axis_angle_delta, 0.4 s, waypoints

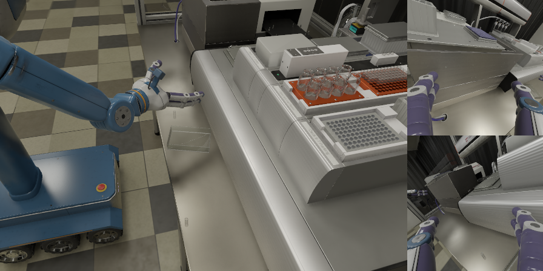R 573 -304 170, 72 67 -18, 60 -73 -34, 126, tips 0 -75 146, 12 74 147, -12 74 147. L 631 237 256, 77 -53 -36, -47 -85 24, 126, tips 0 75 145, 12 -74 147, -12 -74 147. Camera 468 -932 589, 20 68 -70, 97 -25 3

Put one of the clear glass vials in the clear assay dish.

right position: 0.0 0.6 -0.3; rotation: -0.28 0.84 0.47 1.7; gripper: 10.8; thumb: 0.0 1.2 0.0; index: 0.0 -1.2 0.0; middle: 0.0 -1.2 0.0
left position: -0.1 -0.2 0.0; rotation: -0.28 0.21 -0.94 0.4
